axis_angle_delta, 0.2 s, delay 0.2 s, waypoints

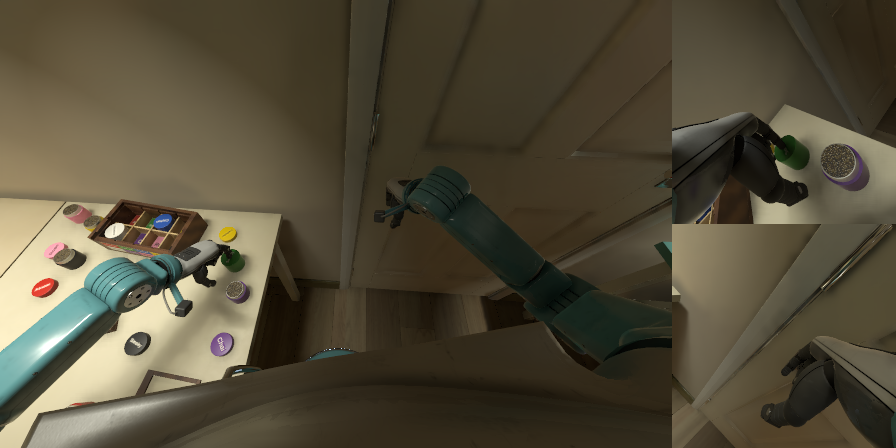R 444 -200 142, 1 0 -100, 99 -10 1, 33, tips 16 14 124, 15 79 125, 6 44 74. L 400 240 59, 5 -2 -100, -88 47 -5, 38, tips 15 -11 125, 15 -85 125, 6 -43 74. Base. Head -9 57. Camera 128 -12 621, 54 -8 -84, -16 -99 0

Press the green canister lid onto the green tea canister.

right position: 0.1 0.1 0.0; rotation: -0.57 0.82 0.06 0.1; gripper: 3.3; thumb: 0.0 0.0 0.0; index: 0.0 0.0 0.0; middle: 0.0 0.0 0.0
left position: 1.7 -0.8 1.4; rotation: 0.50 0.86 0.07 3.1; gripper: 3.6; thumb: 0.0 0.0 0.0; index: 0.1 0.4 0.1; middle: 0.0 0.0 -0.1
base: 0.0 0.0 0.0
